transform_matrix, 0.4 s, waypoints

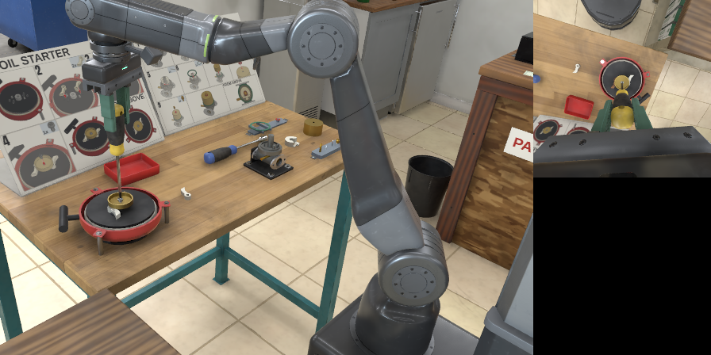R 573 261 248, 0 0 -100, -36 93 0, 31. Base. Camera -216 750 669, 56 -66 -50, -73 -68 8
matrix: -0.935 -0.355 -0.001 0.573 -0.355 0.935 -0.004 0.261 0.002 -0.003 -1.000 0.248; gripper: 0.031
base: 0.000 0.000 0.000

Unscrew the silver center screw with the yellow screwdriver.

matrix: -0.983 0.184 -0.002 0.573 0.184 0.983 0.000 0.264 0.002 0.000 -1.000 0.242; gripper: 0.022
base: 0.000 0.000 -0.001
